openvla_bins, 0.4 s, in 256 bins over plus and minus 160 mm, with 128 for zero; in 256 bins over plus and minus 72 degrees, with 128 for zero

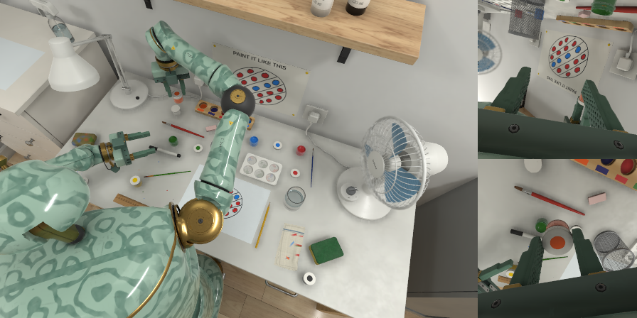R -218 -234 932, -1 50 87, 98 -18 12, 37. L -318 -58 944, 90 -26 35, -39 -82 42, 64. Base. Camera 1700, 1 -46 -89

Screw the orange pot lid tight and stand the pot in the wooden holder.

148 107 153 128 100 72 62 128 128 128 128 128 128 149 128 128 128
